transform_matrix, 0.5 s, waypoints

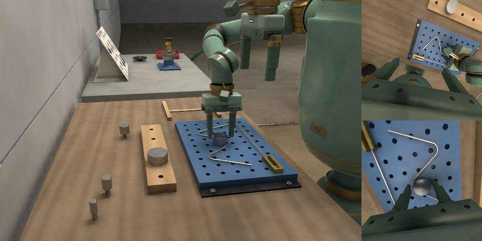R 364 -154 51, 1 10 -99, 100 -9 0, 56. L 350 -3 280, 0 0 -100, 0 -100 0, 110. Base. Camera 701 615 436, -24 -89 -38, -96 26 0
right matrix: 0.088 0.996 0.012 0.364 0.991 -0.089 0.103 -0.154 0.104 0.003 -0.995 0.051; gripper: 0.056
left matrix: 1.000 0.001 -0.001 0.350 0.001 -1.000 0.001 -0.003 -0.001 -0.001 -1.000 0.280; gripper: 0.110
base: 0.000 0.000 0.000

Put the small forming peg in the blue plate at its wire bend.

right matrix: 0.087 0.996 0.012 0.363 0.991 -0.088 0.102 -0.154 0.102 0.003 -0.995 0.079
left matrix: 1.000 0.001 0.000 0.350 0.001 -1.000 0.000 -0.003 0.000 0.000 -1.000 0.281
